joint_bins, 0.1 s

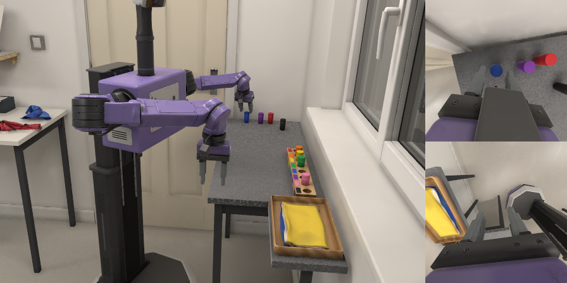R joints 125 60 60 117 -44 -100 -27, 445 -239 972, 0 0 -100, -94 -33 0, 50. L joints 113 131 76 88 28 90 -157, 147 817 879, 0 44 -90, 100 -1 0, 46. Torso joints 714. Base. Camera 909 -1235 1515, -40 85 -36, 90 43 2

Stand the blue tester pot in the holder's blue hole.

128 128 128 128 128 128 128 136 130 127 125 124 129 124 128 125 128 128 128 128
